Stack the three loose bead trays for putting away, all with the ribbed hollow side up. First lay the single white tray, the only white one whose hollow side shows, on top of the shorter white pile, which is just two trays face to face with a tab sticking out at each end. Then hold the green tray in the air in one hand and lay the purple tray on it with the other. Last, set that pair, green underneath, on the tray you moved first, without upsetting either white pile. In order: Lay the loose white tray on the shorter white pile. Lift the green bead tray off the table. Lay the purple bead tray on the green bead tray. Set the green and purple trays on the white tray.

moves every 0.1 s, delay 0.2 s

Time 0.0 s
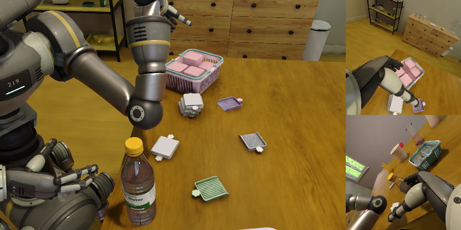C537 R451595344542515589584530455081t513490603i518589604m503590605r489590602l476588586e359641309 L506576470578559521547468418081t513510603i518411604m503410605r489410602l476412586e481610398

hold
Lm500501500
Li498500500m500516499r500509501l500502501
Li497500500m500537488r500536496l502520506
Li496500500m501547468r502554473l505545497
Li497500500m502536463r502544457l506552473
Lm501516473r502521462l504533460
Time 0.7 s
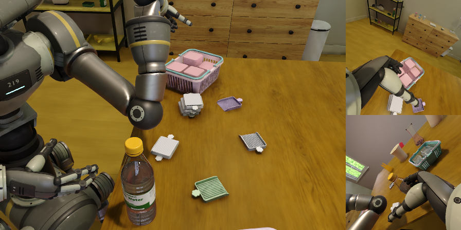C537 R451595344542515589584530455081t513490603i518589604m503590605r489590602l476588586e359641309 L506576470578559521547468418069t513510603i515411604m504447593r489446597l478434591e481610398

Li499500500m501504488l502511468
Lm500501494l500500487
Lm500500496r500500498l500500496
Rm500499500 Lm500500497r500500498
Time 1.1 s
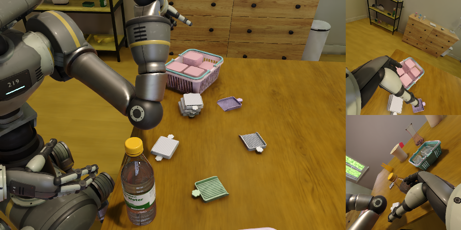C537 R451595344542515589584530455081t513490603i518589604m503590605r489590602l476588586e359641309 L506576470578559521547468418061t513511603i513411604m505463565r491467559l482468552e481610398

Ri498500500m500484499r500491501l500498501
Ri496500500m500463488r500464495l502480506 Lr500500498l500499499
Ri496500500m501453468r502446473l505455497
Ri497500500m502464463r502456456l506448473
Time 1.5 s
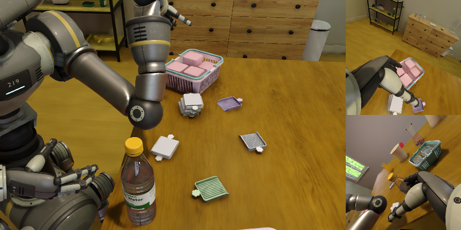C537 R451595344542515589584530455078t513490603i516589604m503572603r489577603l477582588e359641309 L506576470578559521547468418061t513511603i513411604m505463562r491467557l482468550e481610398

Rm501484473l503467461 Lr500499499
Rm501496488l502489470
Rm500499494l500500486
Rm500500496r500501496l501500495
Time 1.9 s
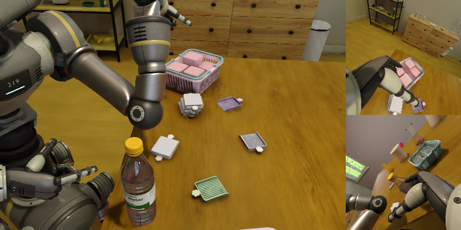C537 R451595344542515589584530455061t513489603i513589604m505537567r491533560l482532555e359641309 L506576470578559521547468418061t513511603i513411604m505463562r491466556l482467550e481610398

Rm500500497l500501497 L503502497501501501500t500496501i500503501e500505504
Rr500501497l500500499 L507505493502503502500i500504501r500500499e499511505
Rl500500499 L514509488503506505500t500492502i500509502m500500498r500500498l501500498e496518507
L521514482505510508500t500499500i500501500m500501500r501500500l501500500e493523508
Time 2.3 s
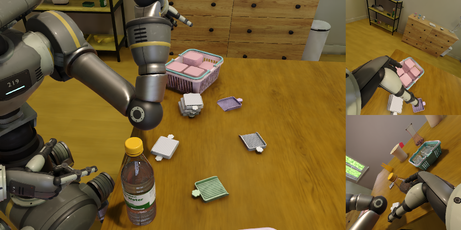C537 R451595344542515589584530455061t513489603i513589604m505537563r491534556l482533550e359641309 L508577469577560520545470416057t513508604i513414605m505463562r492466556l482467550e481613399

L522516481507512510500m500500501r500500501e492523507
L519515483507513511500m500500501r500500501l500500501e492518503
L517513485507513511500e493512502
L515512486507513511500e495513506
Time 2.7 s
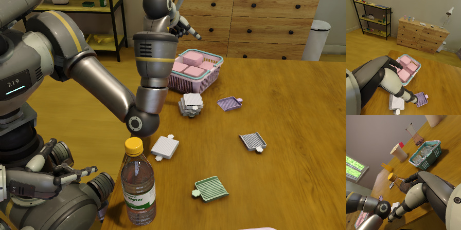C537 R451596344542515589584530455061t513489603i513589604m505537562r491534556l482532550e359641309 L516584461571569514534484407054t513506604i513415605m505464563r492466556l482467550e478622402

L516513487507513511500e495514506
L516514487507513511500e494511503
L515514486507513511500
L515514487508513510500
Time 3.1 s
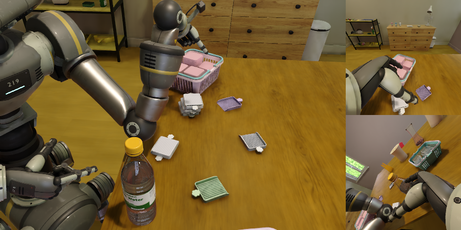C537 R451595344542515589584530455061t513489603i513589604m505537562r491534556l482532550e359641309 L523590454560579509516499401055t513506604i513415605m505463562r492466556l482467550e475627404

L516515487508513510500
L516515486507513511500e498510508
L515514486507513511500e500509509
L515515488507513511500
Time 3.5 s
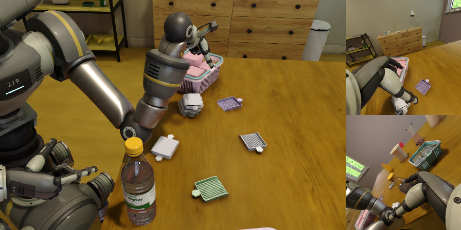C537 R451596344542515589584530455061t513489603i513589604m505537562r491534556l482532550e359641309 L530596448548587508495512401055t513506604i513415605m505463562r492466556l482467550e473631406

L515516487507513511500
L515516487507513510500
L515516487507513510500
L515516487507513511500e500505507
